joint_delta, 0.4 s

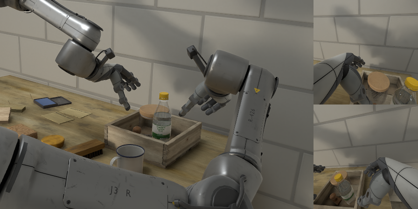R joints 59 25 -26 75 -116 65 -141, 721 57 183, -15 65 -74, 98 22 0, 72, tips 11 7 134, 25 95 136, 6 95 135, -11 95 131. L joints 96 73 -99 121 -145 72 -31, 661 271 162, 58 -28 -77, -61 -78 -17, 104, tips 8 17 129, 25 -119 131, 6 -119 132, -11 -120 128. Torso joints 587. Camera 125 -623 488, 54 78 -32, 83 -56 6

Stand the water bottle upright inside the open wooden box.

done
